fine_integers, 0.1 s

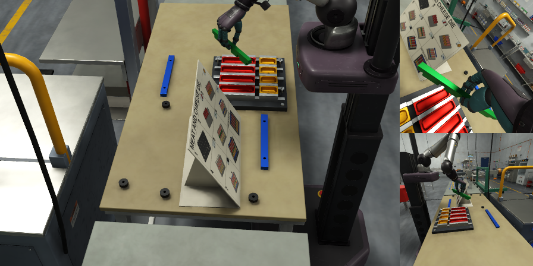R 373 -201 1079, -2 2 -100, 84 55 0, 9, tips 15 33 125, 24 57 125, 7 57 126, -10 43 56, -22 42 51. Base. Camera 324 1269 2058, 9 -71 -70, -100 -9 -3
37301,-20095,107903,-14818,-27462,-100,912,1512,3306,12457,2395,5736,12507,692,5699,12552,-1019,4305,5618,-2181,4166,5124,0,0,0

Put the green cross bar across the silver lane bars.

36757,-20656,106913,-15012,-27566,24,0,1618,5413,11669,2210,4845,12187,543,4562,12002,-1055,4262,5578,-2141,4162,5117,-3,-10,0
